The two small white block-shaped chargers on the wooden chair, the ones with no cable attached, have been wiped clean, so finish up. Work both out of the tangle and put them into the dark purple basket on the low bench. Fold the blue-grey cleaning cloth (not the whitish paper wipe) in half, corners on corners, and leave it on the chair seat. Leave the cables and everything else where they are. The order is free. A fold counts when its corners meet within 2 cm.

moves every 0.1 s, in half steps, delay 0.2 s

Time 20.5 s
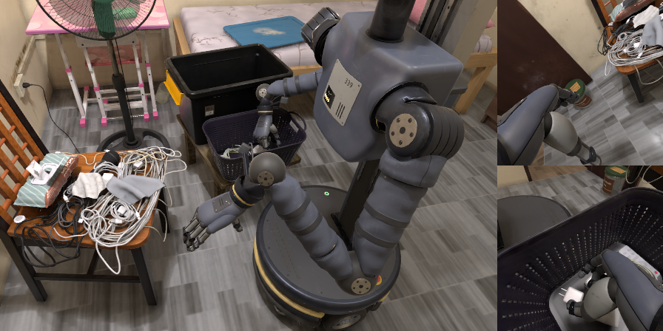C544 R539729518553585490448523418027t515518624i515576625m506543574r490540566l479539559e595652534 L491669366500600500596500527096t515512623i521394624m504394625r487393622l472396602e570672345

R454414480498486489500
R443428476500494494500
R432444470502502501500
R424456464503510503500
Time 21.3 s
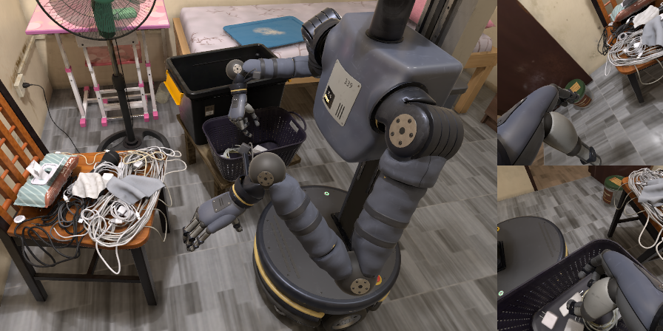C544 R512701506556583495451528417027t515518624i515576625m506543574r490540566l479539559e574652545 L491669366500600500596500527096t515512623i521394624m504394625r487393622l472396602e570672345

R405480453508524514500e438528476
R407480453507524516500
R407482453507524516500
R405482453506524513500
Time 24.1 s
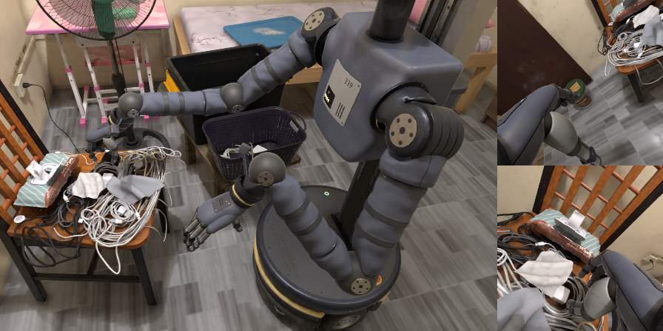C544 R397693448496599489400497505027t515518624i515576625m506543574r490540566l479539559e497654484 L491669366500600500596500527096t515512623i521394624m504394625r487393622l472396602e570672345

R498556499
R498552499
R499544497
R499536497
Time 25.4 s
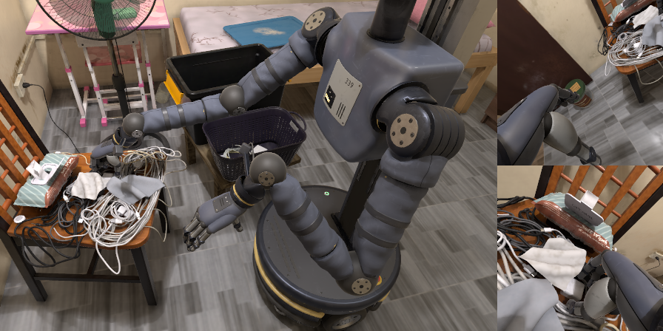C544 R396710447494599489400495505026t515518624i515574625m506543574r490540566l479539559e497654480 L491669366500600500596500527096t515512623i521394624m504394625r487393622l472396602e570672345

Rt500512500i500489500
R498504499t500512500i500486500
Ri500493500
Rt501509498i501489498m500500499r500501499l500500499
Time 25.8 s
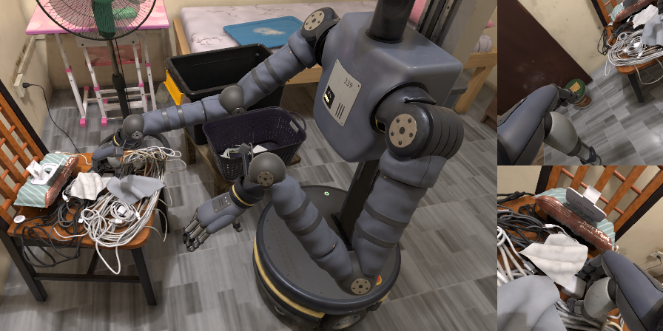C544 R396712448496599490400496506020t515523625i515572626m506543574r490540566l479539559e497654480 L491669366500600500596500527096t515512623i521394624m504394625r487393622l472396602e570672345

Rt502517496i503481495m500500497r500500497l500500498
Rt502522494i504477493l501500497
Ri503477493m500500497r500500497
R502498501m500500497r500500497l501501497
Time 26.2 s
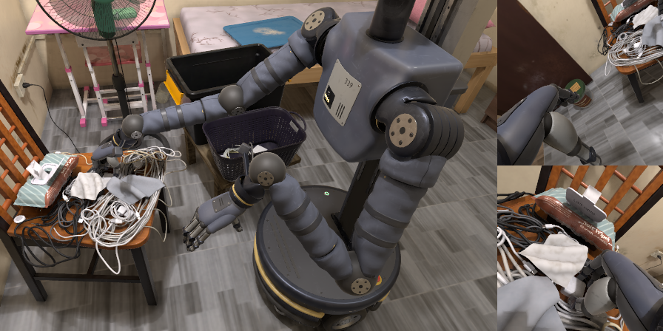C544 R396712448496599489400497506016t515525625i515569626m506543573r490540565l479539559e497653479 L491669366500600500596500527096t515512623i521394624m504394625r487393622l472396602e570672345

R503484503m500500497r500500497
R505468508m500500497r500500497l500500498
R508458514m500500497r500501497l500500498
R512456520
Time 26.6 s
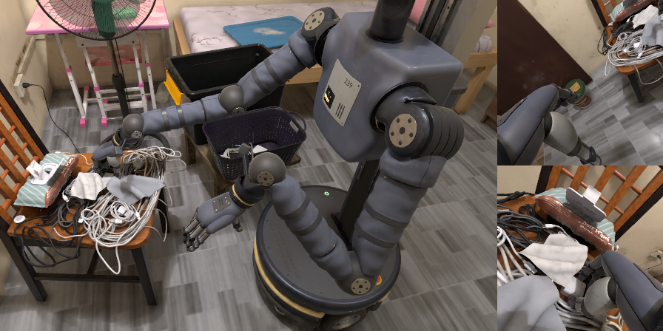C544 R396711448496599490400497506016t515525625i514568626m506543569r490540561l479540555e497654480 L491669366500600500596500527096t515512623i521394624m504394625r487393622l472396602e570672345

R520452527m500500497r500501498l500501498
R528448532
R536444533
R542444529m500501498r499501499l500501499
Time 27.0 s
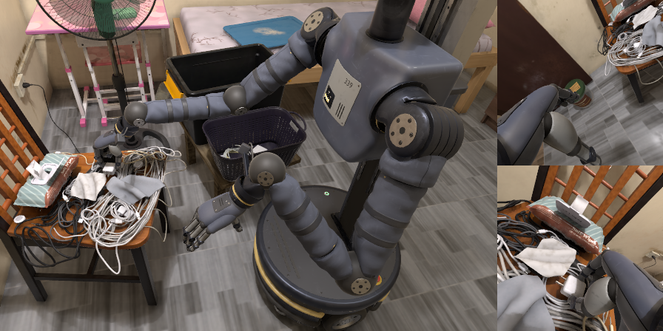C544 R399701452496599489400497506016t515525625i514568626m507543566r490541558l479540553e500657486 L491669366500600500596500527096t515512623i521394624m504394625r487393622l472396602e570672345

R539454521
R528468515
R517484506m500501499r500502499
hold
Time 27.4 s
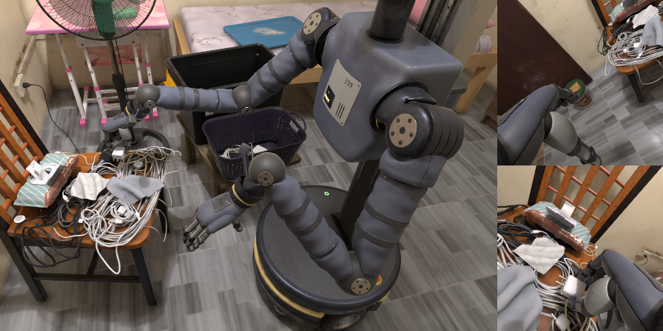C544 R407690458496599490400496506016t515525625i514568626m507544563r490542557l478541551e506661494 L491669366500600500596500527096t515512623i521394624m504394625r487393622l472396602e570672345

R500500500
hold
hold
hold
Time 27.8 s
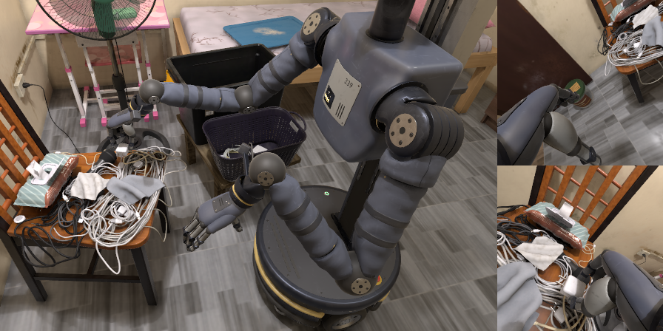C544 R409688459496599489400497506017t515525625i514568626m507545562r490543556l478541551e507662495 L491669366500600500596500527096t515512623i521394624m504394625r487393622l472396602e570672345

R520498516501492498500
R541498533501484498500
R562496550501476496500
R578496560502470494500
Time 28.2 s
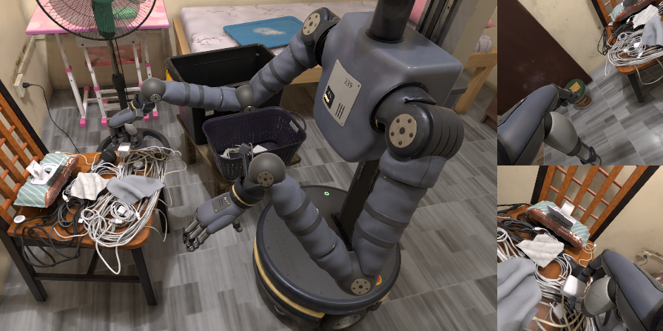C544 R412688461497599490400498502017t515525625i514568626m507545562r490543556l478541551e507662497 L491669366500600500596500527096t515512623i521394624m504394625r487393622l472396602e570672345

R584496567502466494500
R587496568502464494500
R587498568500466494500
R587502568500470494500
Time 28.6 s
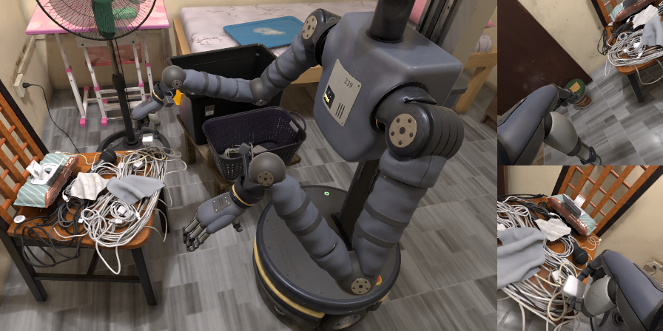C544 R429687474502600492402500479017t515525625i514568626m507545562r490543556l478541551e518665513 L491669366500600500596500527096t515512623i521394624m504394625r487393622l472396602e570672345

R587506568500474496500
R586512567500480496500
R586516567498484495500
R586520567497488497500
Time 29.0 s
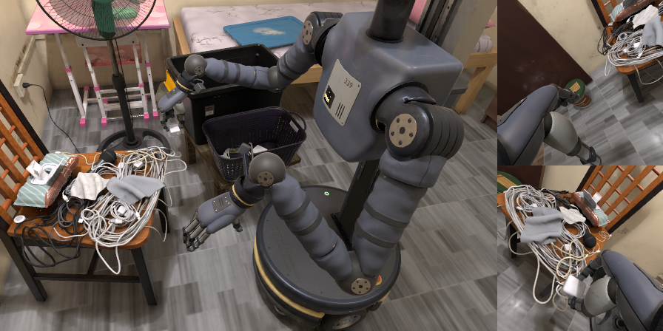C544 R448688489507600493409503459017t515525625i514568626m507545562r490543556l478541551e534662531 L491669366500600500596500527096t515512623i521394624m504394625r487393622l472396602e570672345

R586526567496494499500
R586530565496498499500
R585532563
R581536561498500499500e598488497
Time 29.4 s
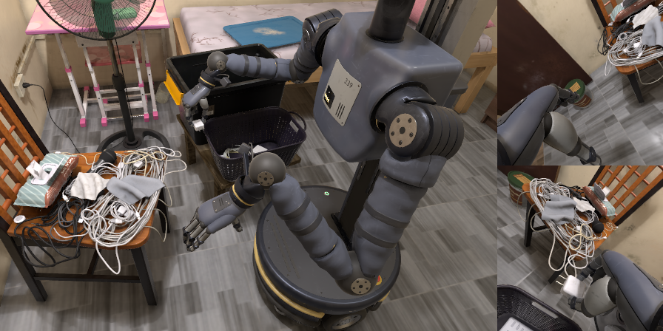C544 R466693503508599491412503453017t515525625i514568626m507545562r490543556l478541551e555657542 L491669366500600500596500527096t515512623i521394624m504394625r487393622l472396602e570672345

R576546553
R569558544497502501500
R561570532499502502500
R553582523501504503500
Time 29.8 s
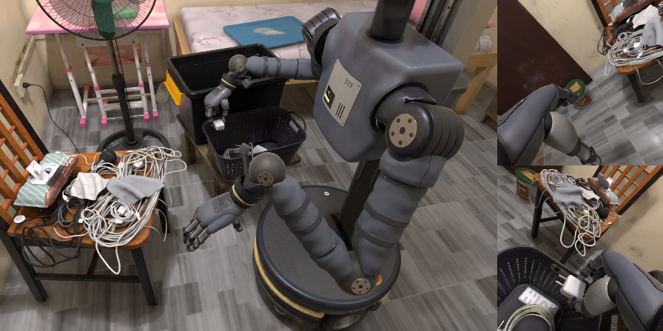C544 R484702515508599490412502453017t515525625i514568626m507545562r490543556l478541551e576654542 L491669366500600500596500527096t515512623i521394624m504394625r487393622l472396602e570672345

R545592511502506505500
R542600503504506506500
R538600502504506506500
R534596500504506506500
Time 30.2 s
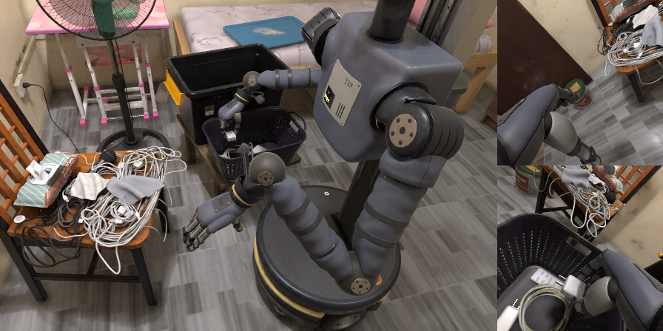C544 R494720519505599490410500456017t515525625i514568626m507545562r490543556l478541551e589655535 L491669366500600500596500527096t515512623i521394624m504394625r487393622l472396602e570672345

R526576499504504506500e513520462
R518556498
R511542498501502503500
R508536501
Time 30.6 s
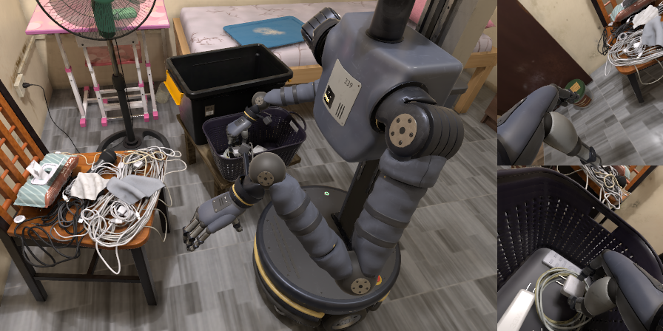C544 R501739519500600492409497459017t515525625i514568626m507545562r490543556l478541551e593659526 L491669366500600500596500527096t515512623i521394624m504394625r487393622l472396602e570672345

R506530500
R504526500
R504516500
R502506501
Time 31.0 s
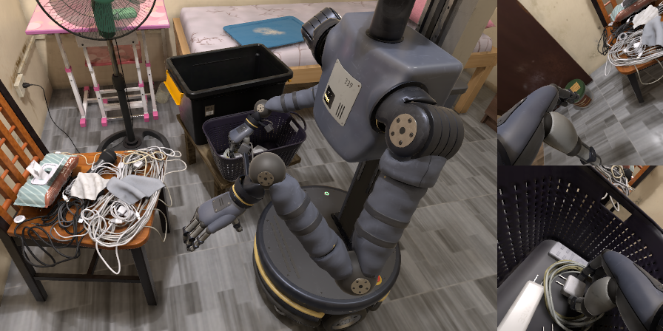C544 R502746519499600493408497460017t515525625i514568626m507545562r490543556l478541551e592662524 L491669366500600500596500527096t515512623i521394624m504394625r487393622l472396602e570672345

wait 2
Rt501517496i502483496
Rt501506499i501494499
Rt500499500i500501500
Rt500498500i500502500
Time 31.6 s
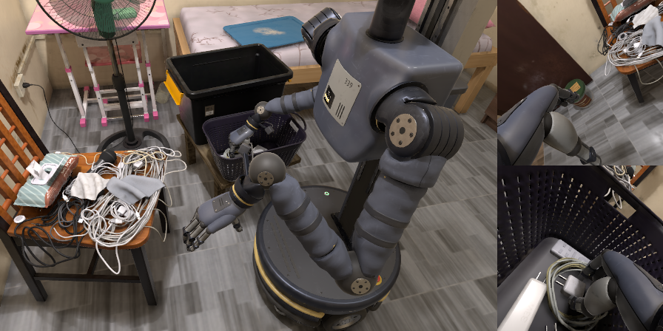C544 R503748519499600493408497460017t515525625i514568626m507545562r490543556l478541551e592662523 L491669366500600500596500527096t515512623i521394624m504394625r487393622l472396602e570672345

Rt500497500i500503500
Rt500496500i500504500
Rt500496499i500504499m500499505r500498503l500499502
Rt500499499i500502499m500498507l501498505
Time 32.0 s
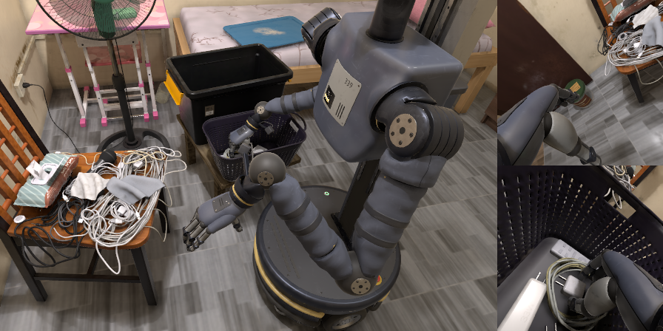C544 R503748519499600493408497460021t515522625i514571627m507545562r490543556l478541551e592662523 L491669366500600500596500527096t515512623i521394624m504394625r487393622l472396602e570672345

Rm500499508r500498506l500499504
Ri500499500m500500506r500500504
Rt500501500m500500505r500500503l500500502
Ri501499500m500500502r500500502
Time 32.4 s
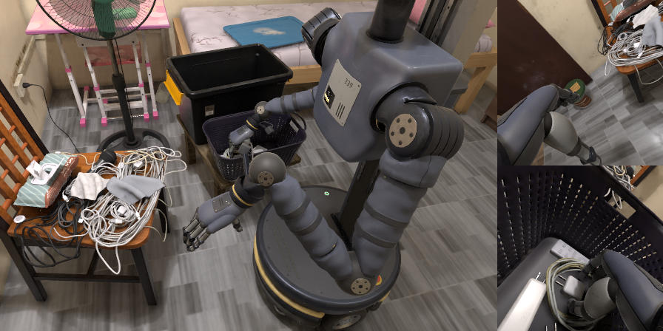C544 R503748519499600493408497460024t515520624i514574626m507543569r490541560l478540555e592662523 L491669366500600500596500527096t515512623i521394624m504394625r487393622l472396602e570672345

R500496500m500500502r500500502
R500478500r500500502l500500502
R498456499r500500502
R497436497500498496500
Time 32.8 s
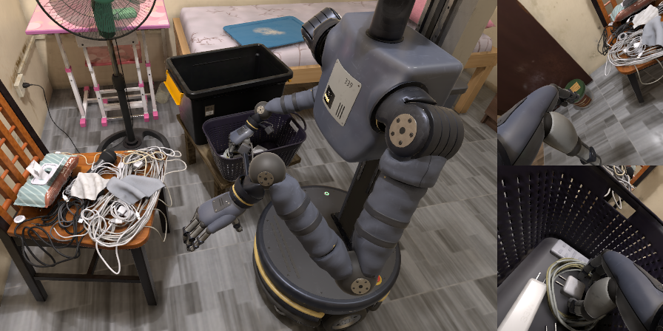C544 R503748519499600493408497460023t515521624i515573626m507543573r490541563l478540557e592662523 L491669366500600500596500527096t515512623i521394624m504394625r487393622l472396602e570672345

R493422495497496492500r500499501l501500501
R491408496496496488500r500499501e502476533
R489398496497496486500e494474538
R486396492497494486500e485474544
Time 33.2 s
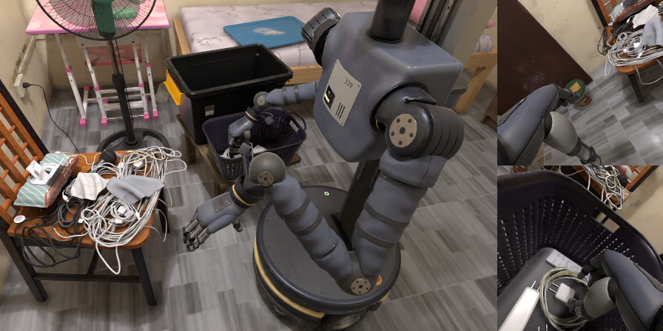C544 R502735519502600492409499459023t515521624i515573626m507543574r490541565l478540559e595658527 L491669366500600500596500527096t515512623i521394624m504394625r487393622l472396602e570672345

R483400487499494487500
R474410477501492492500
R465418467504488500500
R457430456507486505500
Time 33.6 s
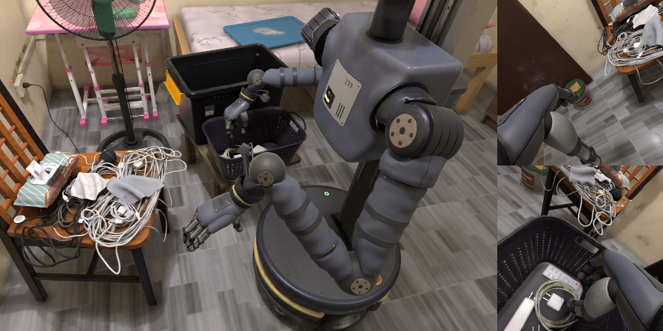C544 R500713517512599491411507455023t515521624i515573626m507543574r490540566l479540559e592652536 L491669366500600500596500527096t515512623i521394624m504394625r487393622l472396602e570672345

R451442445511484511500
R442450435514480518500
R436456428515478523500
R434460425517480524500e420526497
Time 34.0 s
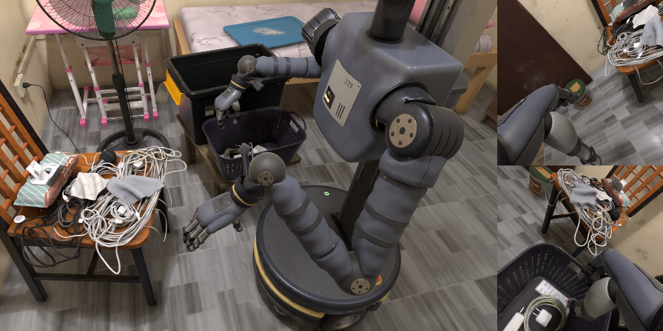C544 R491697508510599498415507447023t515521624i515573626m507543574r490540566l479540559e582652542 L491669366500600500596500527096t515512623i521394624m504394625r487393622l472396602e570672345

R433460425517480524500e414526488
R434460425517480524500e410522484
R435460424516480525500e407520479
R435462424517480524500e406522470
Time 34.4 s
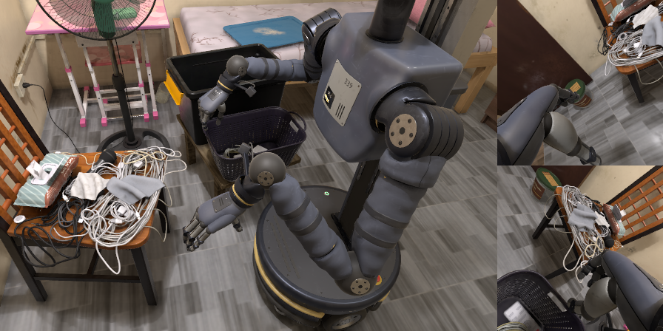C544 R476688493492599511424501435023t515521624i515573626m507543574r490540566l479540559e564657542 L491669366500600500596500527096t515512623i521394624m504394625r487393622l472396602e570672345

R434460425517482524500e408520460
R434462425517482524500e411516453
R434462425517482524500e415514448
R434462425517482524500
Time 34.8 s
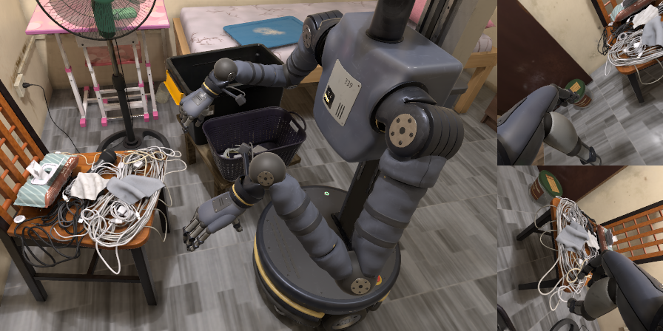C544 R461679477473594521434498425023t515521624i515573626m507543574r490540566l479540559e544661536 L491669366500600500596500527096t515512623i521394624m504394625r487393622l472396602e570672345

R436462426517484524500
R437464429517484524500
R443468435515486521500
R456474449511488517500
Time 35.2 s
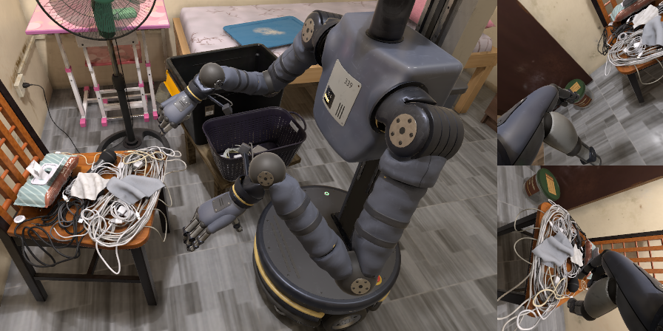C544 R446671461454584529445499417023t515521624i515573626m507543574r490540566l479540559e525663523 L491669366500600500596500527096t515512623i521394624m504394625r487393622l472396602e570672345

R471482465506492511500
R485492483504496506500
R496498494
hold
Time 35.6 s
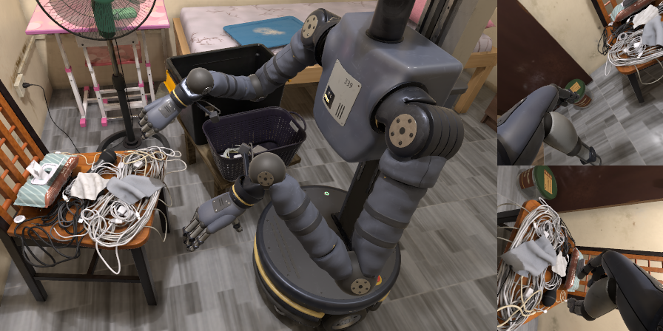C544 R435665450442575532452500412023t515521624i515573626m507543574r490540566l479540559e515662514 L491669366500600500596500527096t515512623i521394624m504394625r487393622l472396602e570672345

hold
R502504501 L500504500
R500512500e504516500 L500514500e502514501
R500526500e503530499 L500526500e500528500
R500540500e502540501 L500540500e500538500
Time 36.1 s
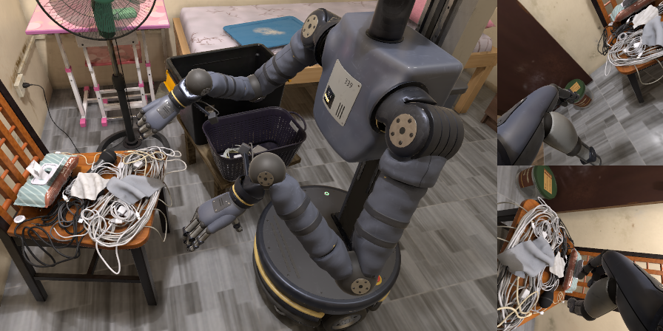C544 R435665449441574532453500412023t515521624i515573626m507543574r490540566l479540559e514662514 L491669366500600500596500527096t515512623i521394624m504394625r487393622l472396602e570672345

R500550500e505544504 L500548500e506544500
R499550502e505544504 L502550501e506544500
R500546500e504544501 L500546500e504542500
R500538500e502540501 L500540500e500540500
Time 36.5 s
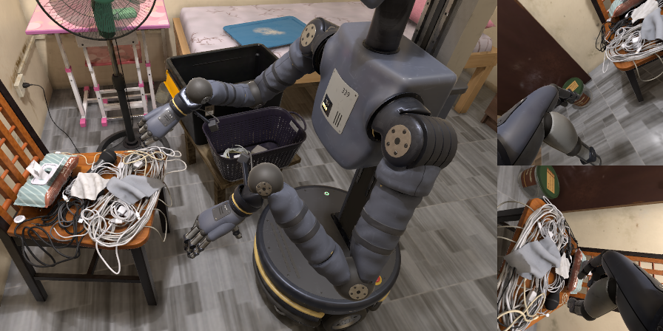C544 R435673449441574532453500412023t515521624i515573626m507543574r490540566l479540559e515669513 L491678366500600500596500527096t515512623i521394624m504394625r487393622l472396602e571680345

R500538500e500540500 L500538500e500540500
R500538500e499540502 L500538500e498540499
R500542500e501542503 L500540500e500542500
R500540500e502542501 L500540500e500542500
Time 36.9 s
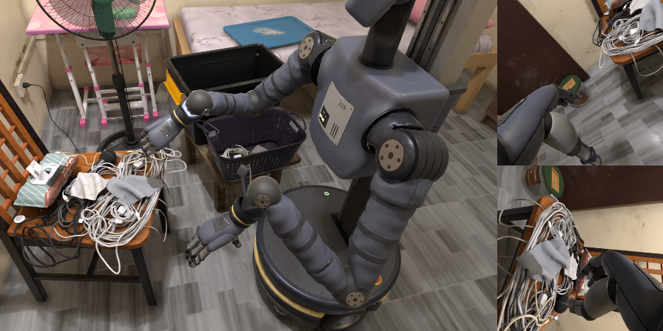C544 R435682449441574532453500412023t515521624i515573626m507543574r490540566l479540559e515678513 L491687366500600500596500527096t515512623i521394624m504394625r487393622l472396602e571688345

R500538500e500540500 L500540500e500540500
R500538500e500540500 L500540500e500540500
R500536500e499540502 L500536500e498540499
R500528500e496538500 L500528500e489538500
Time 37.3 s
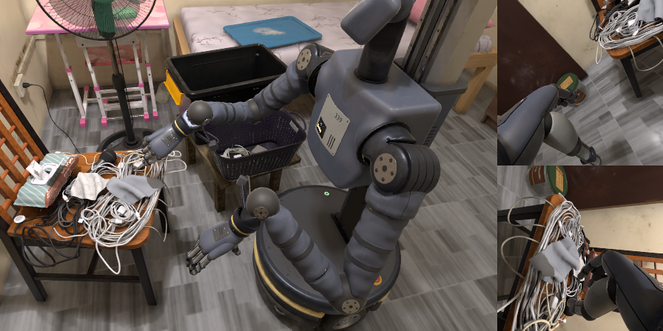C544 R435691449441574532453500412023t515521624i515573626m507543574r490540566l479540559e515687513 L491696366500600500596500527096t515512623i521394624m504394625r487393622l472396602e571697345

R500514500e496524500 L500514500e489524500
hold
hold
hold
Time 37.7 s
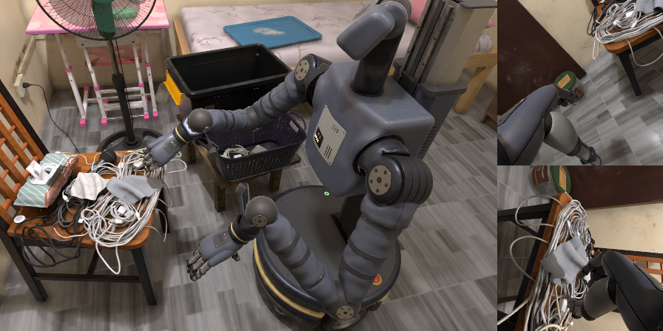C544 R435697449441574532453500412023t515521624i515573626m507543574r490540566l479540559e514695513 L491702366500600500596500527096t515512623i521394624m504394625r487393622l472396602e570705345

R500502500500500500500
R501502498t500502500i500498500
R498512493t500505500i500494500
R495528485
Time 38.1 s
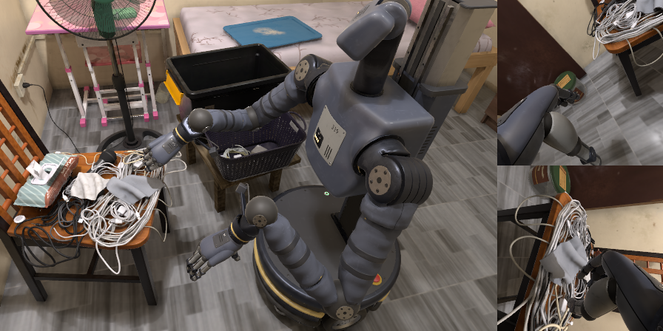C544 R435697449441574532453500412023t515521624i515573626m507543574r490540566l479540559e514694513 L491702366500600500596500527096t515512623i521394624m504394625r487393622l472396602e570705345

R493536484t500505500i500495500
R494536487t500504499i500495499
R495532490t500499500i500499500
R498528495t500501500
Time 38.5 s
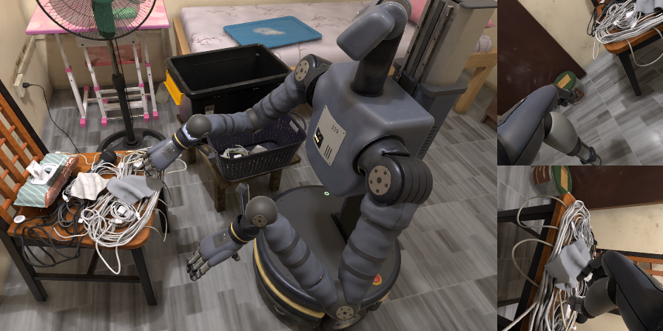C544 R434702447441574532453500412015t515526624i515567626m507543574r490540566l479540559e515696512 L491702366500600500596500527096t515512623i521394624m504394625r487393622l472396602e570705345

R499524497
R500524500t500501500
R500526500
R500524500
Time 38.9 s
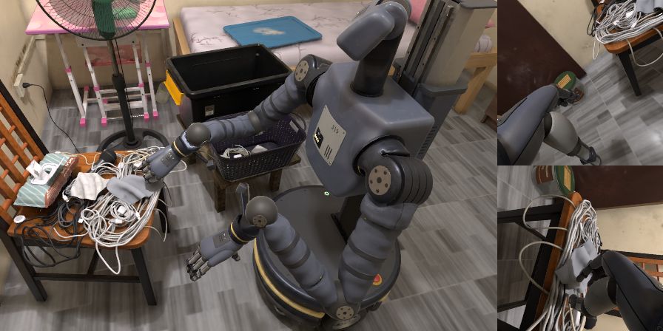C544 R433708446441574532453500412013t515527624i515566626m507543574r490540566l479540559e517697511 L491702366500600500596500527096t515512623i521394624m504394625r487393622l472396602e570705345

R500516500
L500500500
hold
R500506500t503499501
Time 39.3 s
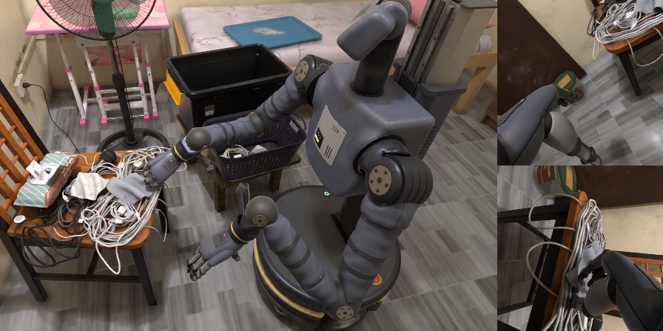C544 R433712445441574532453500412012t513528624i515566626m507543574r490540566l479540559e519698511 L491702366500600500596500527096t515512623i521394624m504394625r487393622l472396602e570705345

Rt504499501
hold
Rt505500501
hold
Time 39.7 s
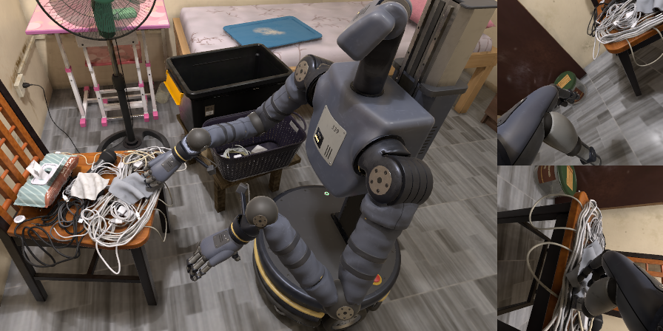C544 R433712445441574532453500412013t513527624i515566626m507543574r490540566l479540559e519698511 L491702366500600500596500527096t515512623i521394624m504394625r487393622l472396602e570705345

Rt503506500i500494500
Rt502507500
Rt502507500i500494500
Rt502507500i500494500
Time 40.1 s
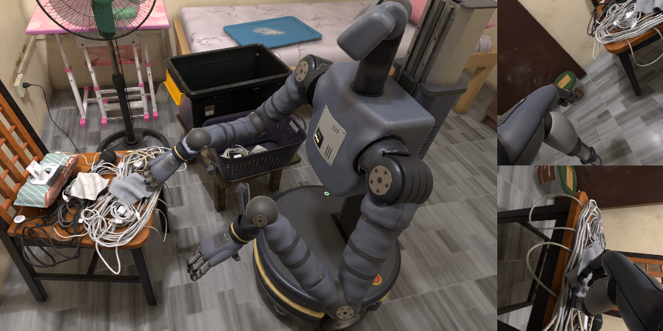C544 R433712445441574532453500412012t513528625i515565626m507543574r490540566l479540559e519698511 L491702366500600500596500527096t515512623i521394624m504394625r487393622l472396602e570705345

Rt503507500i501494500
Rt502507500i501493500
Rt502507499i501493499
Rt501508499i501493498
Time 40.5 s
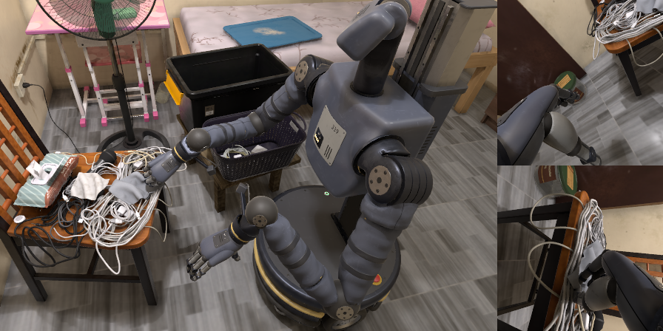C544 R433713446441574532453500412000t513535625i516557626m507543574r490540566l479540559e519698511 L491702366500600500596500527096t515512623i521394624m504394625r487393622l472396602e570705345

Rt501508499i501493498
Rt501504499i501496499
Rt501507498i501493498m500500499
Rt502512496i502488496m500500497r500500497l500500498
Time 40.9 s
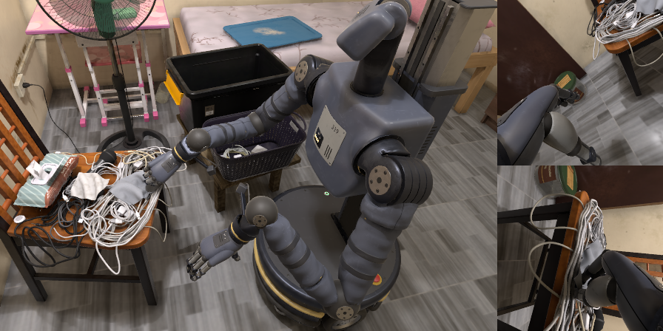C544 R433713446441574532453500412000t514539625i516554626m507543574r490540566l479540559e519698511 L491702366500600500596500527096t515512623i521394624m504394625r487393622l472396602e570705345

hold
Rm500500497r500500497l501500497
Rm500500497r500500497
Rm500500497r500500497l501501498
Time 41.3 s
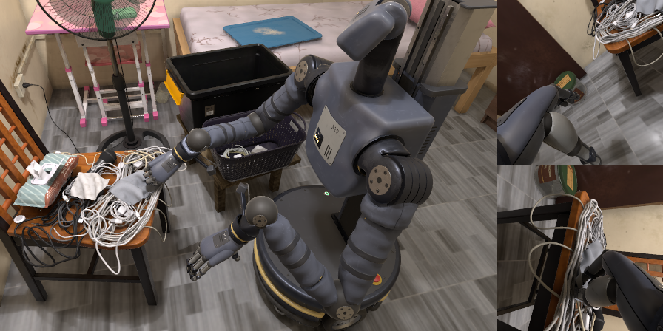C544 R433713445441574532453500412000t514539625i517553626m507544572r490540564l479540558e519698511 L491702366500600500596500527096t515512623i521394624m504394625r487393622l472396602e570705345

Rm500500497r500500497l500500498
Rm500500497r500500497l500500498
Rm500500497l500500498
Rm500500497r500501498l500501498
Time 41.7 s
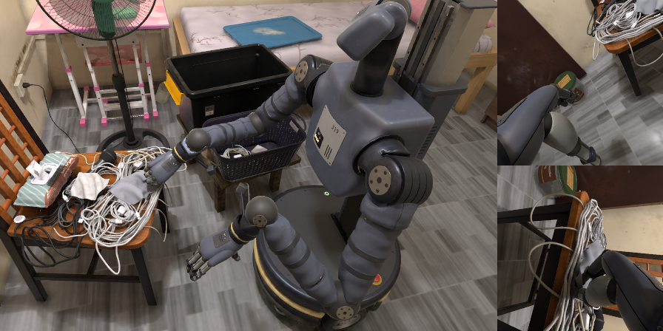C544 R433713445441574532453500412000t514539625i517553626m507544568r490540561l479540555e519698511 L491702366500600500596500527096t515512623i521394624m504394625r487393622l472396602e570705345

Rm500500497r500501498l500501498
Rm500501498
Rr499501499l500501499
Rm500501499l500501499
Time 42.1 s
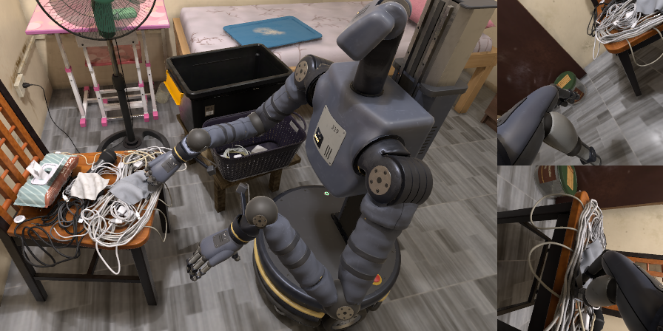C544 R433713445441574532453500412000t514539625i517553626m507544564r490541557l479541552e519698511 L491702366500600500596500527096t515512623i521394624m504394625r487393622l472396602e570705345

R500496500r500501499
R500488500r500502499
R500480500
R499474497503502499500
R496468494505502498500
